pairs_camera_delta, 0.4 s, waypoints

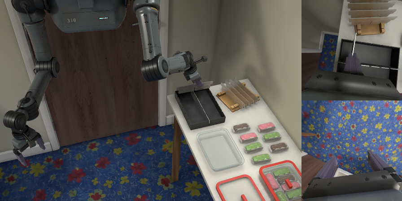R -510 233 1592, 13 75 65, -59 59 -55, 94. L 260 -88 1969, 43 56 71, 24 68 -69, 1. Base. Camera 1429, -1 -71 -70

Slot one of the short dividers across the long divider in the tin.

R: position x=+1 y=+0 z=+0 rotation rx=+0.0 ry=+0.0 rz=-0.1 | L: position x=-3 y=+1 z=+2 rotation rx=-0.1 ry=-1.4 rz=-1.1 grip=-1 | base forward=+0 left=+0 turn_left=+0.0
